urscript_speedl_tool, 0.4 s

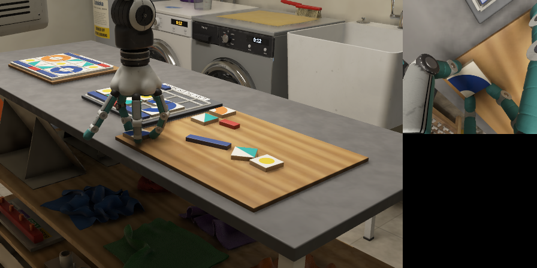R -133 412 1090, 0 100 0, 67 0 -74, 50, tips 0 -32 147, 105 -34 136, 20 27 147, -20 28 147, -103 -34 138. Base. Camera 436, 0 36 93, 100 -1 0

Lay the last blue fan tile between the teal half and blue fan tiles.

speedl(in_tool([0.009, -0.011, -0.057, 0.00, 0.00, -0.19]), a=5)
rq_move(197)
set_thumb([0.000, 0.000, 0.000])
set_index([0.000, 0.000, 0.000])
set_middle([0.000, 0.000, 0.000])
set_ring([0.000, 0.000, 0.000])
set_little([0.000, 0.000, 0.000])
set_base([0.000, 0.000, 0.000])
